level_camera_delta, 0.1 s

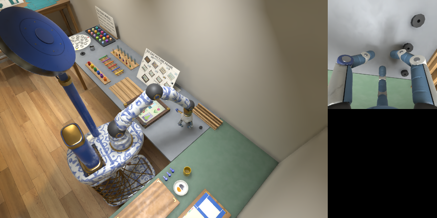R 170 1299 799, -1 100 0, 93 1 37, 39, tips 0 -27 146, 24 14 146, -24 14 147. Base. Camera 2186, 0 81 59, 100 0 0

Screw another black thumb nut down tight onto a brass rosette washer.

R493510551501449500501t500501500i501500500m499500500 B500500500
